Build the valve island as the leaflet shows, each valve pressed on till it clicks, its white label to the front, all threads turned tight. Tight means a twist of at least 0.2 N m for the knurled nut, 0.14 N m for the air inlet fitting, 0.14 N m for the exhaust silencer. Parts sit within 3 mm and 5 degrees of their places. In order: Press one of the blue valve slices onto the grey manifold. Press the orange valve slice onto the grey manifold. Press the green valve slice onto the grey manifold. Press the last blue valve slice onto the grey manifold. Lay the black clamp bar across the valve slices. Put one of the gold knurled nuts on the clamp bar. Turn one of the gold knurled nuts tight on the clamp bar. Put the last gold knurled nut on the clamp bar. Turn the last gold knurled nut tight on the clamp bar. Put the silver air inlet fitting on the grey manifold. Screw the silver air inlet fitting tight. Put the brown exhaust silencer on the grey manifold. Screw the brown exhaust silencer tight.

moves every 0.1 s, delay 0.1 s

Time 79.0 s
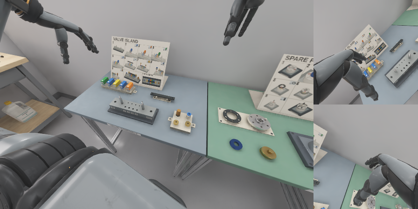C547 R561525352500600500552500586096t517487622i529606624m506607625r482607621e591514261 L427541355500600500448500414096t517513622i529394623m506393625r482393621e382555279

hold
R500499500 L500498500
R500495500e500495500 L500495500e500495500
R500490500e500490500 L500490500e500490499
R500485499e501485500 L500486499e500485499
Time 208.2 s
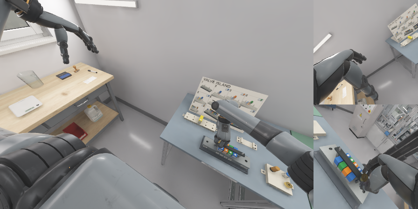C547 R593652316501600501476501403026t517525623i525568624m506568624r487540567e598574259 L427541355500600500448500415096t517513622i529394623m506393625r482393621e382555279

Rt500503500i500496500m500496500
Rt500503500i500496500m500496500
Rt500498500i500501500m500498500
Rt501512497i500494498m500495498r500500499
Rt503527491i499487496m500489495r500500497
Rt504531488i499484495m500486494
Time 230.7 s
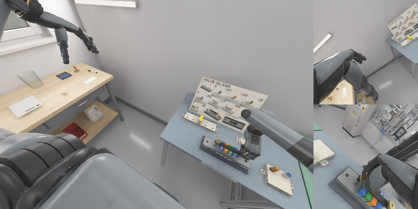C547 R621651298501600499461500408018t517528623i525563625m506560624r486542556e611572242 L426541355500600500448500415096t517513622i529394623m506393625r482393621e382555279

R500502499i499489496m500494497
R500502499
hold
R500502499
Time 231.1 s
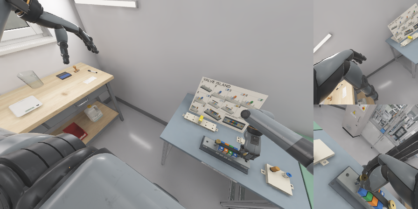C547 R621651298502600500461500408018t517527623i525562624m506560624r486542556e611572242 L426541355500600500448500415096t517513622i529394623m506393625r482393621e382555279

hold
hold
R499501500500524501500t502521494i499489497m500494498e501500499
R499501500500548501500t502522493i499488496m500493498
R499502500500559501500t503523493
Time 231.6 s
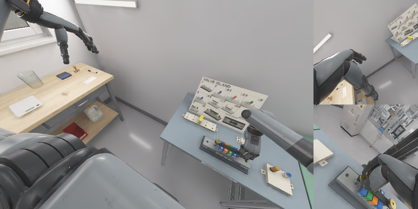C547 R621652298502600499450500413017t517527623i525562624m506560624r486542556e611572242 L427541355500600500448500415096t517513622i529394623m506393625r482393621e382555279

R499501500501560501500i499487496m500492497e515501469
R499501500501560501500
R499501500501560501500
R499501500501560501500e514494445
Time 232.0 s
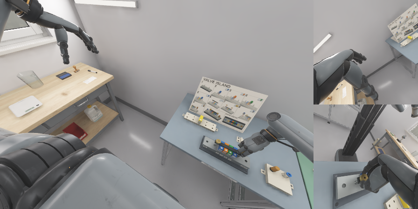C547 R621651298501600499402500482017t516527623i525562624m506560624r486542556e616573230 L426541355500600500448500415096t517513622i529394623m506393625r482393621e382555279

R499501500501560501500t503518495i499491497m500495498
R500501500501558501500t501506499i500497499m500498499
R500501500501554501500t500499500i500501500m500501500e505477458
R499501500502537501500t500499500i500501500m500501500
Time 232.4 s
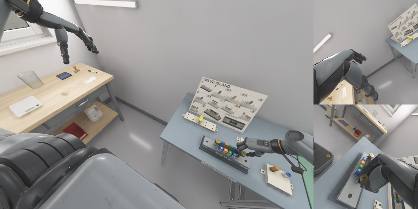C547 R621652299500600500423500563018t516527623i525562625m506560624r486542556e621569208 L426541355500600500448500415096t517513622i529394623m506393625r482393621e382555279

R499501500502516501500t500498500i500502500m500501500
Rt501498500i500502500m500502500
Rt501496500i501507500m500507500r500499502
Rt501495500i501507500m500509500r500499505
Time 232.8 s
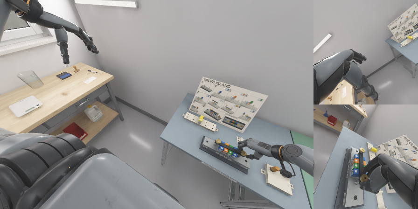C547 R621652299499600501448499585024t516524624i525564625m506562625r486542556e621564201 L426541355500600500448500415096t517513622i529394623m506393625r482393621e382555279

Rt501497500r500499505
R500499500500496500500t500501500r500499506
R501499500499477499500t500502500r500499505
R503498499499456498500t500502500r500499504
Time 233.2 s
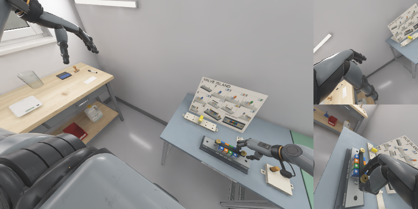C547 R621652299499600501446498584035t517520624i526571625m506571625r487541562e622564202 L427541355500600500448500415096t517513622i529394623m506393625r482393621e382555279

R502498500499444499500
R501499501499441500500r500500501
R499500502499440500500
R499499501499440499500t500502500i500498500m500498500r500500501
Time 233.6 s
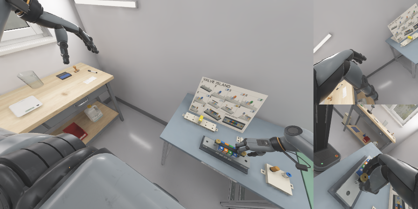C547 R621651298501600501403500526033t517522624i526571625m506571625r487540566e619572218 L426541355500600500448500415096t517513622i529394623m506393625r482393621e382555279

R499499500499440499500t500505500i500495500m500495500e484501549
R499499500499440499500m500495500
R500499500499440499500t500504500i500495500m500495500
R500499500499445499500t500502500i500499500m500499500
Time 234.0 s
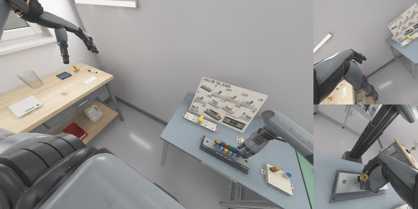C547 R621651298500600501419501442025t517526624i525567625m506567625r487540567e613573237 L426541355500600500448500414096t517513622i529394623m506393625r482393621e382555279

R500499501499484499500t501513497i499493499m500494498r500500498e497497508
R500500500499529499500t502525491i499487496m500489495r500500497
R501500499500554500500t503527490i499485495m500488495r500500497
R501500499500559500500t503518494i499489496m500495498r500500497e513500468
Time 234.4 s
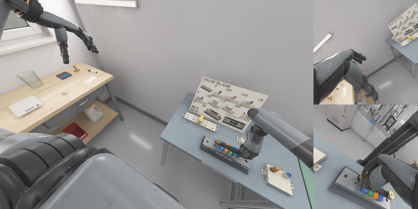C547 R621651298501600500434501425018t516530623i525566625m506562623r487540565e612573241 L427541355500600500448500415096t517513622i529394623m506393625r482393621e382555279

R500499499501560500500t504515495i499492497m500497499r500500497
R500499499501560500500t504514496r500500497
R500499499501560501500t503513496m500497499r500500497e514493444
R500499498501559501500t502511497i499493498m500498499
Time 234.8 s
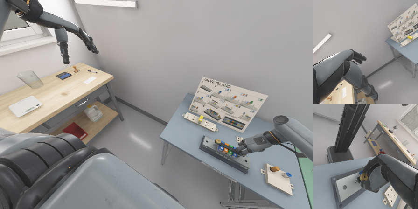C547 R621651299501600500400501502018t516530623i525566624m506562623r487540561e617573224 L426541355500600500448500415096t517513622i529394623m506393625r482393621e382555279

R500499498501556500500t501504499i500497500m500499500r500500501
R499499499501552500500t500499500i500501500m500500499e505480458
R499499499501527500500m500501500e501493477
R499500500501486500500t500498500i500501500m500502500
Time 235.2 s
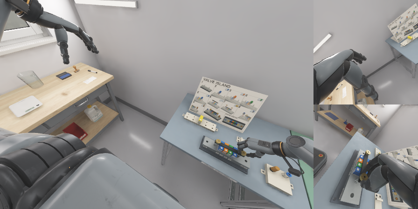C547 R622651298501600499434501575020t516529623i525567625m506563623r487540561e621567204 L426541355500600500448500415096t517513622i529394623m506393625r482393621e382555279

R500501500500456500500t500498500i500502500m500502500
R500501501500444501500t500496500i500504500m500503500
R499500501500441500500i500502500m500503500
R499499501499440500500t500497500m500503500r500500501e487504557
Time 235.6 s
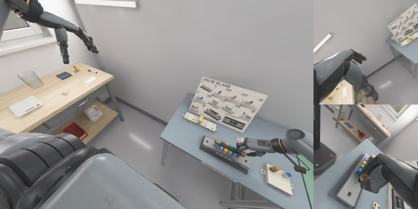C547 R622651298501600501408500538025t516526623i526569625m506566623r487540561e619573214 L426541355500600500448500415096t517513622i529394623m506393625r482393621e382555279

R499499500499440499500t501504501i500495500m500497501r500500505e486497556
R499499500499440499500t501504501m500497501r500500505
R500499500499440498500t501504501i500495500m500497501
R500500501499440498500t501506498i500498499m500499499e489496526
